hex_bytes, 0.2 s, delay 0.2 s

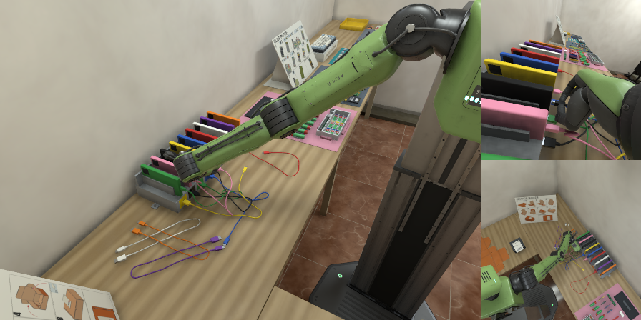R -144 706 804, -21 92 34, 64 -13 76, 0, tips 17 36 107, 19 54 109, 7 46 62, -10 43 55. Base. Camera 789, -2 63 78, 100 2 0

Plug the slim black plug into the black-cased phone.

8097FC80780C7F980BFFF800800800800800800800800800800800800800800800
